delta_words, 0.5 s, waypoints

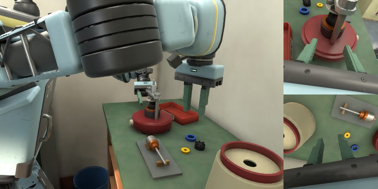R 146 193 501, 0 100 0, -71 0 70, 33. L 42 316 885, 16 47 -87, -98 1 -18, 60. Base. Camera 399, 1 30 95, 100 -3 0

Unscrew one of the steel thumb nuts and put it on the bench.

R left 36 up 13 away 116 cw 50 L down 1 B500500500
